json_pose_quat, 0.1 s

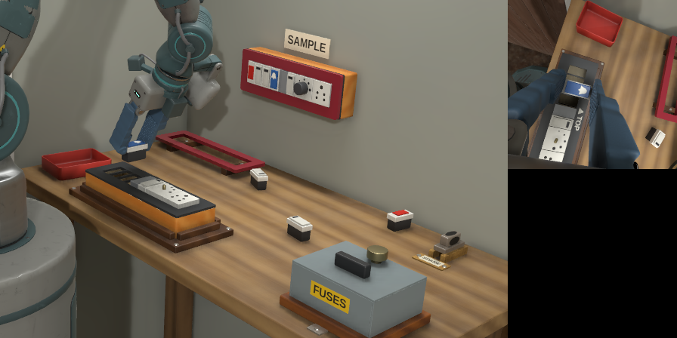R 345 307 112, -19 44 -88, 91 40 0, 43. Camera -10 -1122 581, 35 88 -33, 93 -35 7
{"arm": {"position": [0.345, 0.307, 0.112], "rotation": [0.208, -0.529, -0.812, -0.136], "gripper": 0.043}}

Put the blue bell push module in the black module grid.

{"arm": {"position": [0.342, 0.277, 0.104], "rotation": [0.204, -0.533, -0.810, -0.134], "gripper": 0.034}}
